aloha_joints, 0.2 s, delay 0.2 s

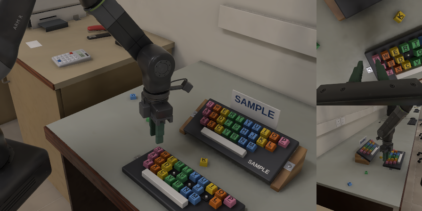R joints 43 46 97 0 38 3, 344 -361 70, -1 0 -100, -72 -70 0, 30. Torso joints 452. Base. Camera -381 -640 654, 79 30 -53, 35 -94 0
[0.759, 0.797, 1.685, -0.008, 0.662, 0.046, 0.28, 0.452, 0.000, 0.000, 0.000]

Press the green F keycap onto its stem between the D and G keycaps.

[0.556, 0.842, 1.584, -0.002, 0.720, 0.790, 0.28, 0.452, 0.000, 0.000, 0.000]
